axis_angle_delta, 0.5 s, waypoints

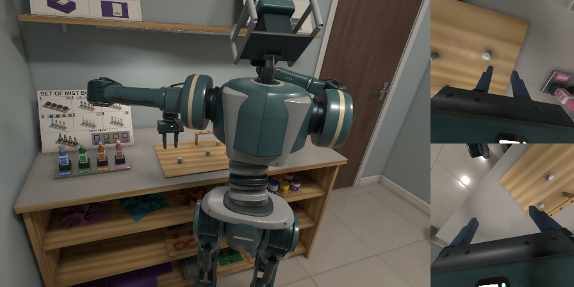R 416 3 256, 0 0 -100, 0 100 0, 110. L 265 376 104, 0 0 -100, -52 86 0, 40. Base. Camera -767 36 663, 89 11 -44, 17 -98 8

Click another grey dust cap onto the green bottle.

right position: 0.0 0.0 0.0
left position: 1.8 -4.2 -2.6; rotation: -0.94 0.25 0.24 0.3
base: -0.1 0.0 0.0
